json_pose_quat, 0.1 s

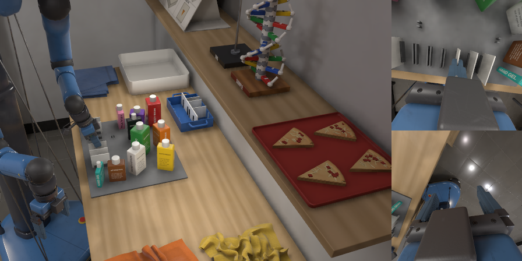R 439 -299 152, 0 0 -100, 0 -100 0, 94. L 237 168 72, 21 21 -96, 71 -70 0, 2. Base. Camera 1168 -848 1133, -33 73 -59, 90 44 4
{"right": {"position": [0.439, -0.299, 0.152], "rotation": [0.000, 1.000, 0.000, 0.000], "gripper": 0.094}, "left": {"position": [0.237, 0.168, 0.072], "rotation": [0.058, -0.913, -0.380, -0.137], "gripper": 0.002}, "base": [0.000, 0.000, 0.000]}

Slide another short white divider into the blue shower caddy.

{"left": {"position": [0.238, 0.171, 0.088], "gripper": 0.000}}
